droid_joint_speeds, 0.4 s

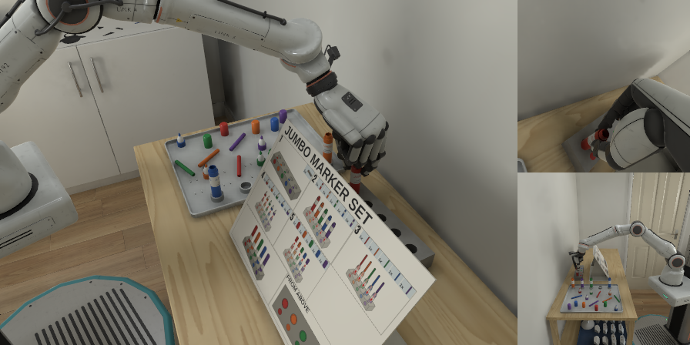R joints 27 48 68 -55 53 59, 718 -436 118, 0 -2 -100, 26 -97 2, 7, tips 22 47 176, 22 86 178, 10 64 89, -14 61 80, -31 59 72. Torso joints 496. Base. Camera 130 -900 715, 44 63 -64, 79 -61 -6

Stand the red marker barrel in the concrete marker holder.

[0.00, 0.04, 0.02, -0.03, -0.06, 0.07, 1.00, -0.004, -0.048, 0.016, -0.008, 0.047, 0.018, 0.000, 0.000, 0.000, -0.001, -0.001, 0.001, 0.000, 0.000, 0.000, 0.000, 0.000, 0.000, 0.000]
